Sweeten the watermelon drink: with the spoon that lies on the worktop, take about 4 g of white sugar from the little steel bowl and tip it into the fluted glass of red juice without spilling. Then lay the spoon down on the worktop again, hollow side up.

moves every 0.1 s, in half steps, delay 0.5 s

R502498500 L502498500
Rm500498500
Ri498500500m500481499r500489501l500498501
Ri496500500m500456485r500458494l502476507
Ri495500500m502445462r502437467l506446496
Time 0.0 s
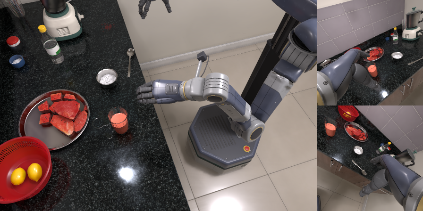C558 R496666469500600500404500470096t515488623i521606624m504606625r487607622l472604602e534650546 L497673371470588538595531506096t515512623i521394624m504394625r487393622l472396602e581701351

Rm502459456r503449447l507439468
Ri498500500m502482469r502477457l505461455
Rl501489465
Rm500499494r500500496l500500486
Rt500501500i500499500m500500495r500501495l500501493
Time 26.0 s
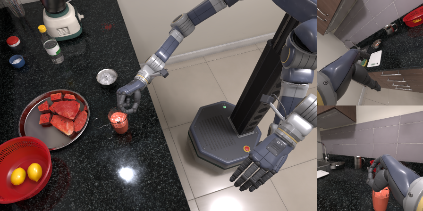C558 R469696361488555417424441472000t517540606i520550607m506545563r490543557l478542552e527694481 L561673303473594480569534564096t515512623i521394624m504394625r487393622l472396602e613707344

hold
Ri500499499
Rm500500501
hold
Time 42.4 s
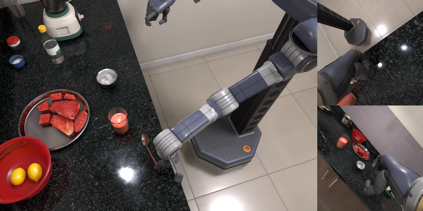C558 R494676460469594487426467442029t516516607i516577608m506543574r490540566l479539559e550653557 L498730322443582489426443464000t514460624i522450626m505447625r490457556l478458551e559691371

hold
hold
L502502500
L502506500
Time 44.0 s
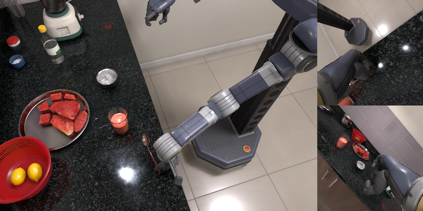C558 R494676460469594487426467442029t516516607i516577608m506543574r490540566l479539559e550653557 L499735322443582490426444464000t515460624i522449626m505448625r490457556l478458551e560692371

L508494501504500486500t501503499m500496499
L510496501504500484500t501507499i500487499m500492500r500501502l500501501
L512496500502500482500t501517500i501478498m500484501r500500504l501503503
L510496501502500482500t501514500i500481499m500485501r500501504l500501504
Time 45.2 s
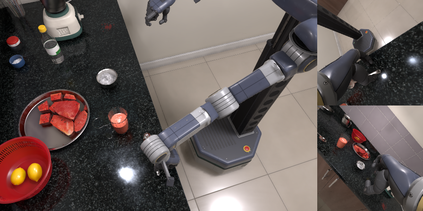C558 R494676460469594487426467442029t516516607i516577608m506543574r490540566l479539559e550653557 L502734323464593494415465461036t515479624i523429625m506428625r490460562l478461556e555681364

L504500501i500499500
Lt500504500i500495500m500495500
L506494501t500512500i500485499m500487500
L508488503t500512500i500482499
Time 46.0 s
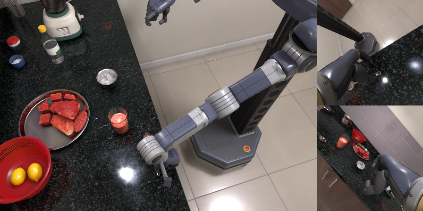C558 R494676460469594487426467442029t516516607i516577608m506543574r490540566l479539559e550653557 L503734323469595495413470461038t515480624i524427626m507427625r490460566l479461560e554678363

L521464507500506502500e468470560
L525462509500506502500e470462561
L539444511497510506500e467452570
L553428513499516508500e472444575
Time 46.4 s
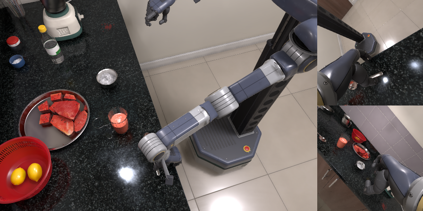C558 R494676460469594487426467442029t516516607i516577608m506543574r490540566l479539559e550653557 L504729323469595495413469462064t515491624i524409625m507415625r490460566l479461560e554680364

L560422516499518506500e479442566
L558420516499518506500e485442552
L552428515499518506500e490446543
L543440512499516506500e494454531
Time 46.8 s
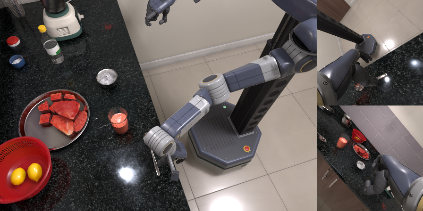C558 R494676460469594487426467442029t516516607i516577608m506543574r490540566l479539559e550653557 L510719325465594497412466466062t515492624i524414626m507415625r490460566l479461560e546672382

L529458506499510504500e496466516
L520476505500506502500e498478512
L510488501e499490504
hold
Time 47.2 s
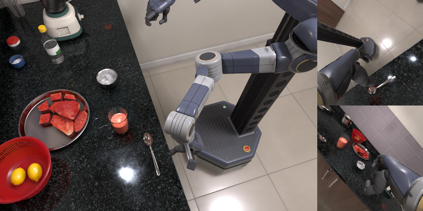C558 R494676460469594487426467442029t516516607i516577608m506543574r490540566l479539559e550653557 L520704328459591500411461477062t515492624i524414626m507415625r490460566l479461560e543663393

hold
hold
hold
hold
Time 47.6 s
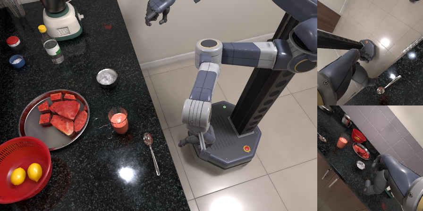C558 R494676460469594487426467442029t516516607i516577608m506543574r490540566l479539559e550653557 L527694331456590504411457484062t515492624i524414626m507415625r490460566l479461560e543656398

hold
hold
hold
hold
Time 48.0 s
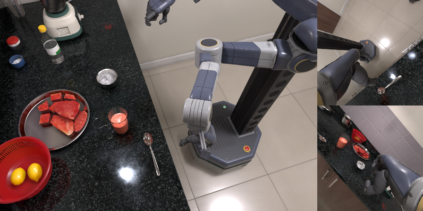C558 R494676460469594487426467442029t516516607i516577608m506543574r490540566l479539559e550653557 L527694331456590504411457485062t515492624i524414626m507415625r490460566l479461560e543655398

hold
hold
hold
hold
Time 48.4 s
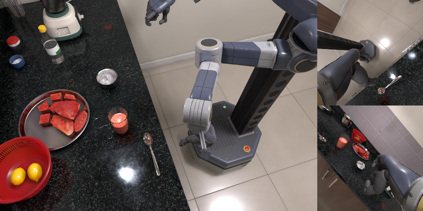C558 R494676460469594487426467442029t516516607i516577608m506543574r490540566l479539559e550653557 L527694331456590504411457485062t515492624i524414626m507415625r490460566l479461560e543655398

hold
hold
hold
hold
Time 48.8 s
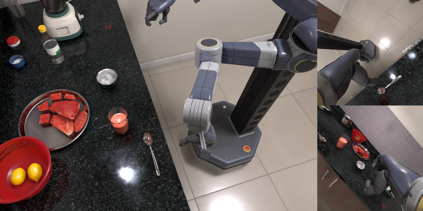C558 R494676460469594487426467442029t516516607i516577608m506543574r490540566l479539559e550653557 L527694331456590504411457485062t515492624i524414626m507415625r490460566l479461560e543655398

hold
hold
hold
hold
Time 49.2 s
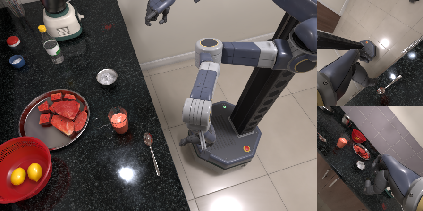C558 R494676460469594487426467442029t516516607i516577608m506543574r490540566l479539559e550653557 L527694331456590504411457485062t515492624i524414626m507415625r490460566l479461560e543655398

done
